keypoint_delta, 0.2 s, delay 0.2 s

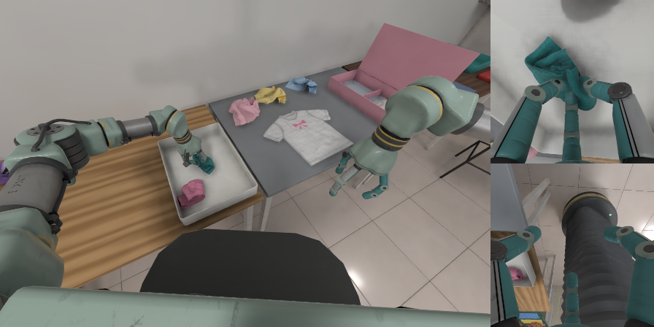R 275 427 262, -15 98 -10, 1 -10 -100, 89, tips 0 -53 147, 46 26 146, -46 26 147. L -195 607 495, 16 98 12, -79 20 -58, 3, tips 0 16 147, 6 -4 146, -5 -4 146. Base. Head 3 52. Camera 1426, 0 79 62, 100 0 0

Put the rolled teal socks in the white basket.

R500500500501500505501500496t500500500i500501500m500501500 L517500518448498464442510459t500487494i486509490m514509490 B500500500
